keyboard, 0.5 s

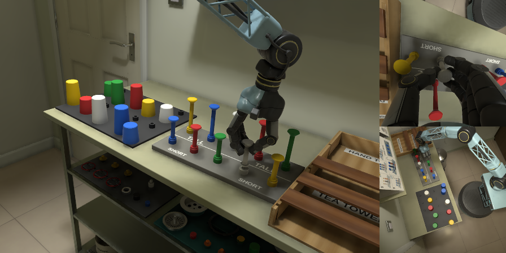R 187 427 766, -11 99 6, -90 -12 43, 10, tips 0 -16 175, 30 12 176, 0 18 178, -30 12 176. Camera 540, 3 44 90, 100 -6 0

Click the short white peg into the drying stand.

> d3 f11 s1 i1 j2 x10 thumb 0 7 -3 index 0 -5 -2 middle 0 -6 -3 ring 0 -5 -2
